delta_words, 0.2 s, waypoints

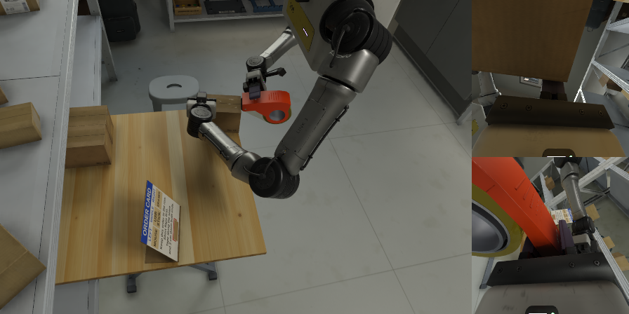R 134 839 883, -4 -2 -100, -41 -91 3, 30. L -53 845 884, 0 30 95, -100 0 0, 0. Base. Camera 1079, 6 80 60, 100 -7 0

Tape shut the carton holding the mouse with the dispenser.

R left 1 down 26 tipleft 1 close 30 L down 3 near 1 tipnear 1 B500500500
